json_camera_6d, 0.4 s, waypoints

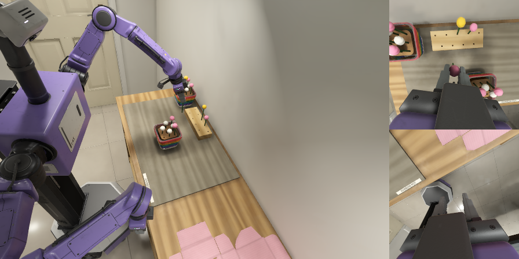R -190 332 752, -12 66 74, 9 75 -66, 40. L -66 -172 1183, 20 62 76, 14 75 -65, 24. Base. Camera 989, 12 -66 -74
{"right": {"position": [-0.190, 0.332, 0.752], "rotation": [0.988, 0.017, 0.151, 0.088, 0.748, -0.657], "gripper": 0.040}, "left": {"position": [-0.066, -0.172, 1.183], "rotation": [0.970, -0.237, -0.057, 0.144, 0.747, -0.649], "gripper": 0.024}, "base": [0.000, 0.000, 0.000]}

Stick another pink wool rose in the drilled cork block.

{"right": {"position": [-0.190, 0.332, 0.752], "rotation": [0.989, 0.016, 0.150, 0.088, 0.748, -0.658], "gripper": 0.040}, "left": {"position": [-0.164, -0.138, 1.119], "rotation": [0.939, -0.341, 0.043, 0.295, 0.734, -0.611], "gripper": 0.022}, "base": [0.000, 0.000, -0.001]}
